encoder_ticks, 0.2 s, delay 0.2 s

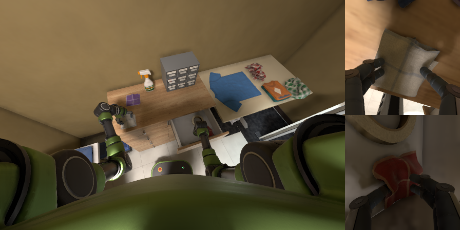R joints 1 -8 80 1 -73 74, 402 -310 36, 15 -61 -78, 20 -75 63, 27, tips 0 -23 145, 12 22 146, -12 21 146. L joints 24 7 91 40 -90 101, 509 329 186, 0 -1 -100, 53 -85 1, 68, tips 0 43 145, 12 -42 147, -12 -42 147. Torso joints 728. Base. Camera 96 -4 1015, 45 -4 -89, -8 -100 0
2063,1957,2962,2061,1220,2890,27,0,-23,145,12,22,146,-12,21,146,2316,2123,3081,2501,1020,3201,68,0,43,145,12,-42,147,-12,-42,147,728,0,0,2048

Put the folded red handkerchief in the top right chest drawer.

2031,1987,2912,2061,1240,2921,30,0,-24,145,12,23,146,-12,23,146,2316,2123,3081,2501,1020,3201,68,0,43,145,12,-42,147,-12,-43,146,728,0,0,2048
